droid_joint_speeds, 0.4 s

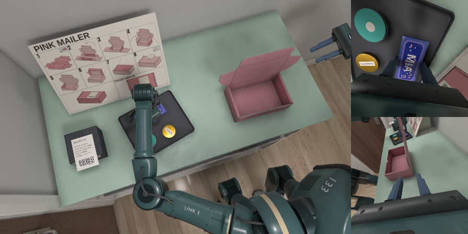R joints 73 51 -68 74 -45 77 -74, 535 -197 152, -2 86 -50, 100 1 -2, 35. L joints 65 59 -63 74 -103 91 -59, 512 442 17, 1 0 -100, 94 33 0, 56. Torso joints 371. Base. Camera 188 422 958, 29 -7 -95, -25 -97 0

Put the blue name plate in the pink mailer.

[0.00, 0.00, 0.00, 0.00, 0.00, 0.00, 0.00, 0.68, 0.18, 0.03, 0.05, 0.13, 0.05, 0.25, 0.06, 0.54, 0.000, 0.000, 0.000, 0.000]
